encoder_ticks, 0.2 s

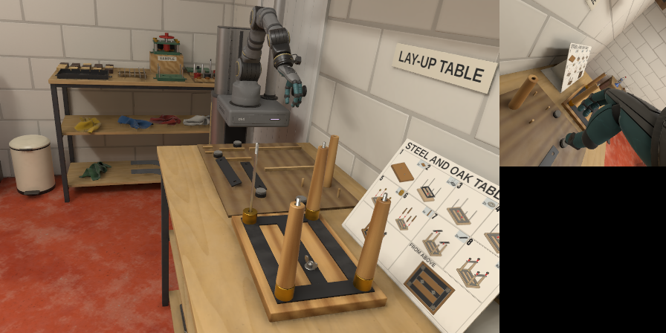R joints -1 25 -7 79 17 35 -21, 629 -9 284, 9 0 -100, 99 11 9, 42, tips 12 12 105, 20 67 105, 5 67 105. Torso joints 582. Base. Camera 1739 -476 571, -87 27 -40, 26 96 9
2034,2334,1963,2950,2245,2450,1808,42,12,12,105,20,67,105,5,67,105,582,0,0,2048

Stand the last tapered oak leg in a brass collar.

1954,2422,1965,2860,2202,2461,1873,42,12,12,105,20,67,105,5,67,105,582,0,0,2048
